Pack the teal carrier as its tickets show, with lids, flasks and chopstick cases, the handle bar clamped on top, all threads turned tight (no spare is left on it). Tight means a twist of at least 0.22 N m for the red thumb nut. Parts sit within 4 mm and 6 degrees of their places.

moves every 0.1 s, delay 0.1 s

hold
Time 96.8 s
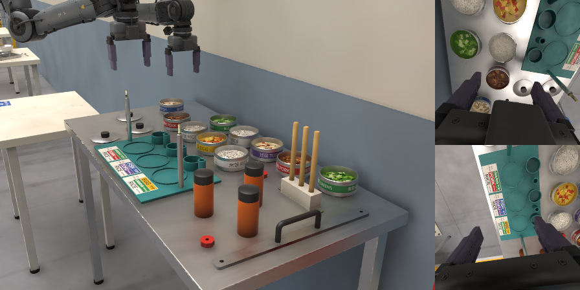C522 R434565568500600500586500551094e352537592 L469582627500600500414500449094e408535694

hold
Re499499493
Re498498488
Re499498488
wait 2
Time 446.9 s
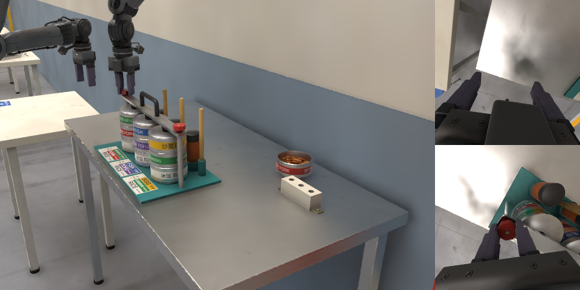C522 R420597611500600500595500468031e473478595 L367602670500600500566500425094e312553598

R500500501500543500500
R500500500500550500500
R500500500500551500500e509514490
R500500500500551500500
R501500500500551500500
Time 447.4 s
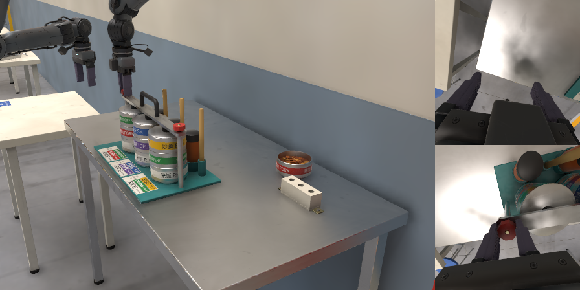C522 R420597611500600500541500409031e477485591 L367602670500600500566500425094e312553598

R501500500500551500500e506513491
R501500499500551500500
R501500499500551500500
R501500499499551500500e504513491
R501500499499550501500
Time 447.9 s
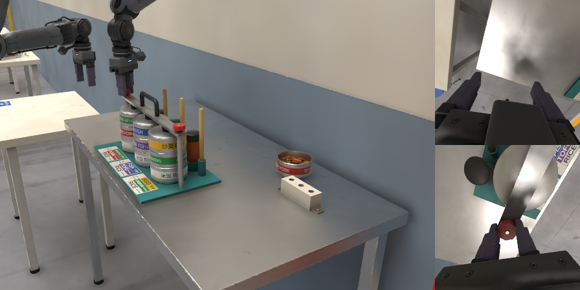C522 R420597612500600500439500421031e480495585 L367602670500600500566500425094e312553598

R500500498500551501500
R500499498499551501500e502512492
R500499498499551501500
R500499498499550501500
R500499498499546501510e501510493
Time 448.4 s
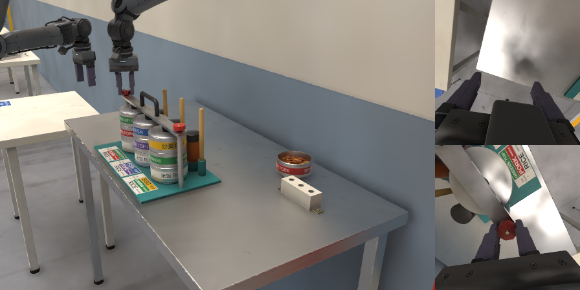C522 R420597612500600500400500497031e481501581 L367602670500600500566500425094e312553598

R499499498499529501500
R499499498500510501500
R499499498500502501500
hold
hold
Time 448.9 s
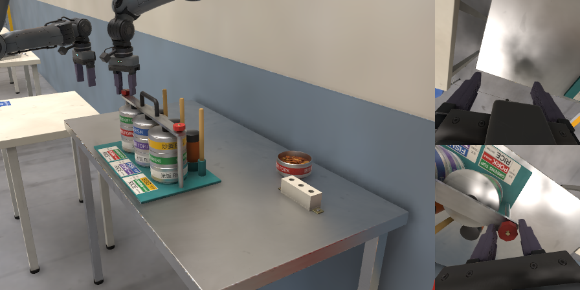C522 R420597611500600500405500532041e481504579 L367602670500600500566500425094e312553598

hold
hold
R500501500500493500500
R500501500500484500500
R500501500500470500500
R500500500500458500500e499489507
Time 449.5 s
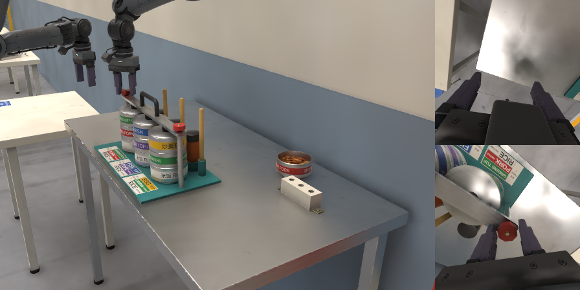C522 R420597611499600500402499521041e481503579 L367602670500600500566500425094e312553598

R500500500500453500500
R500500500500451500500e498486509
R500500500500451500500
R500500500501451500500
R499500500500451500500e498487508
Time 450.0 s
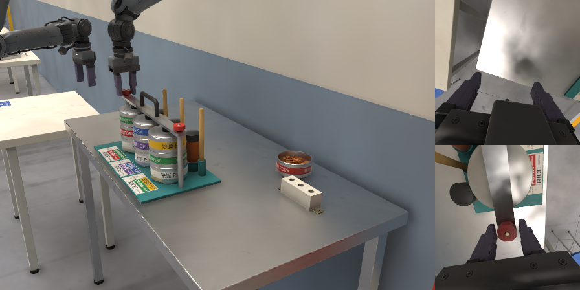C522 R420597611500600500422500438041e480497584 L367602670500600500566500425094e312553598

R500499500500451500500
R501500500500452500500e496485509
R500500500500452500500
R500500501501451500500
R500500500501451500500e494485509
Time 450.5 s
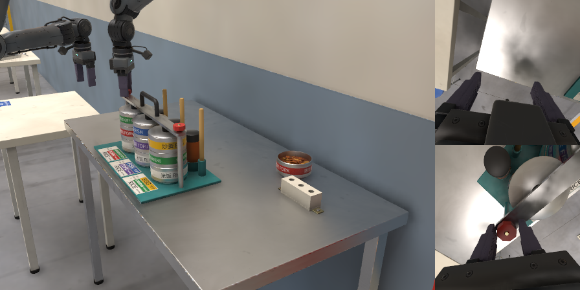C522 R420597611499600500514500401041e478488589 L367602670500600500566500425094e312553598

R500500499500452500500
R500499500500452500500
R500500500500451500500
R500500500500454500460e492486509
R500500500500472500500
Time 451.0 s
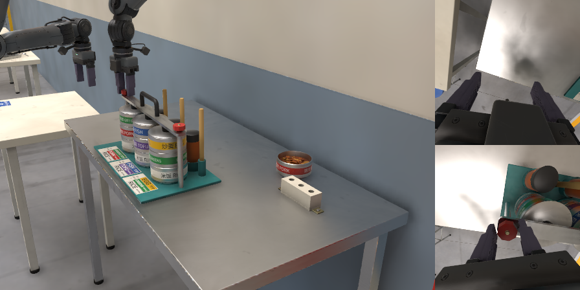C522 R420597611500600500584500445041e475481593 L367602670500600500566500425094e312553598

R500500500500490500500
hold
hold
hold
hold
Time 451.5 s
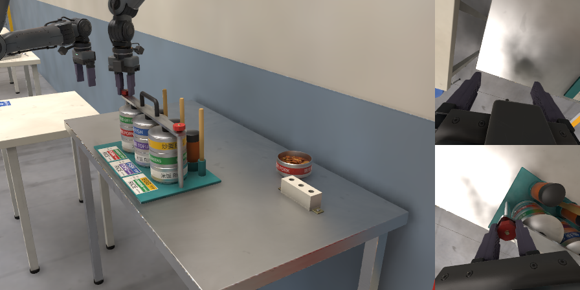C522 R420598611500600500595500468031e473479595 L367602670500600500566500425094e312553598

hold
R500499500500520500500
R500499500500540500500e507512492
R500499500500546500500
R500499500500546500500e508512491
R500499500500546500500
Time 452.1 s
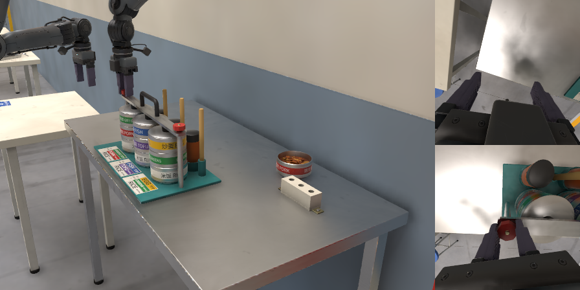C522 R420598611500600500555500417031e477485591 L367602670500600500566500425094e312553598

R500499500500546500500
R500499500500546500500e506511492
R501499500500546500500
R501499499500546500500
R501499499500546500500e504511492
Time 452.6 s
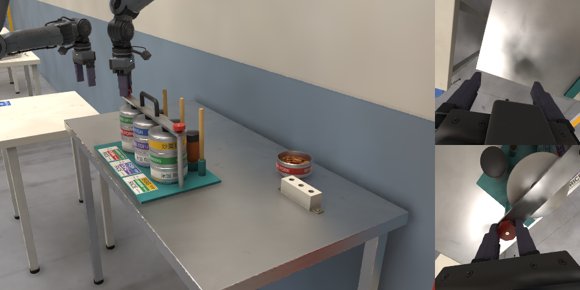C522 R420598611500600500479500402031e479491587 L367602670500600500566500425094e312553598

R501499499500546500500
R500499499500544501500
R500499498500534501500
R500499498499523501500
R500499498499518501500e501501498
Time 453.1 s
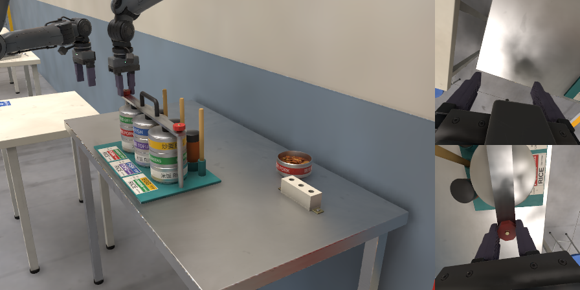C522 R420598612500600501415500447031e480498583 L367602670500600500566500425094e312553598

R500499498499517501500
R500499498499518501500
R500499498499518501500
R500499498499518501500
R500499498499517501500
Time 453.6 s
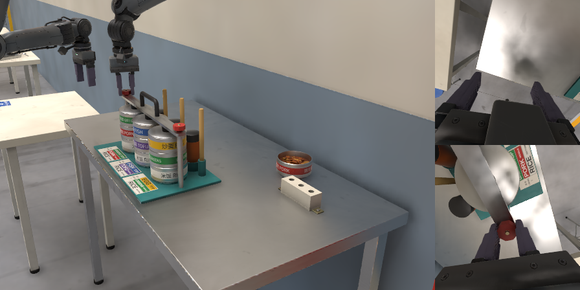C522 R420598612500600501403500474031e481500582 L367602670500600500566500425094e312553598

R500499498499511501500
hold
hold
R500500499500500500500
hold
hold
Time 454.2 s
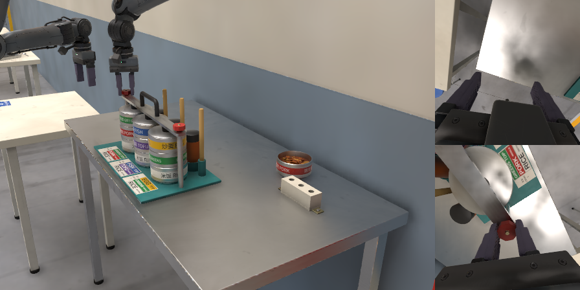C522 R420598612500600500401500486031e481501581 L367602670500600500566500425094e312553598

hold
R500500499500500500515
hold
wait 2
R500499501
R500492500500501500500e501490504
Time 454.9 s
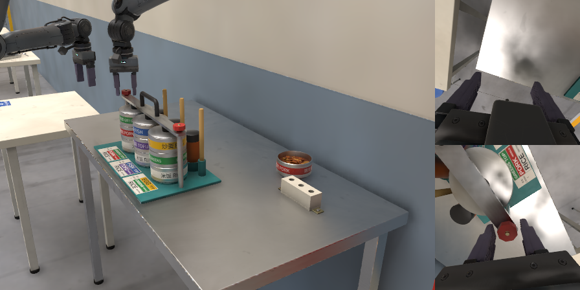C522 R420598611500600500401500486046e481501581 L367602670500600500566500425094e312553598

R500482499e502477508
R499470494e504466508
R499462489e505459506
R499465481e507465500
R499471475e506473496
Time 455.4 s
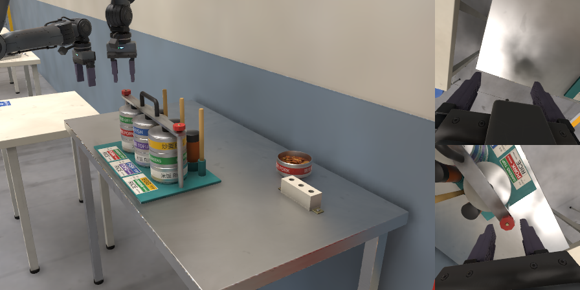C522 R420583608500600501401500487046e482487584 L367602670500600500566500425094e313553598

R499479477e504473498
R499487484e501479501
R499494492
R499498497
hold
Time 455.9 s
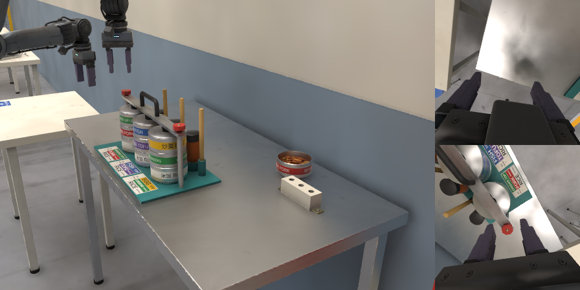C522 R419575599500600501401500487046e484475583 L367602670500600500566500425094e313553598

R500500500
hold
hold
hold
hold
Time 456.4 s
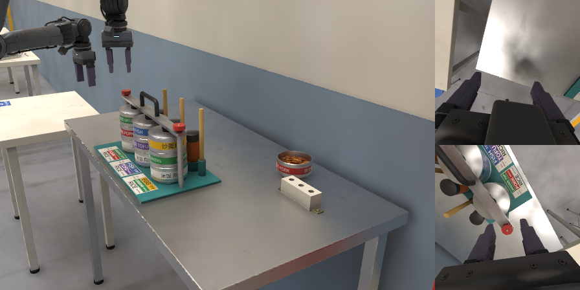C522 R419575599500600500401500487046e484475583 L367602670500600500566500425094e312553598

hold
hold
hold
hold
hold
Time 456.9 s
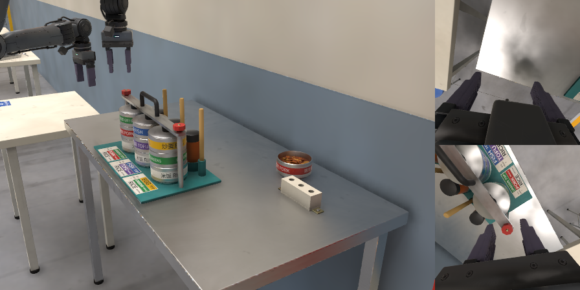C522 R419575599500600500401500487046e484475583 L367602670500600500566500425094e312553598

done
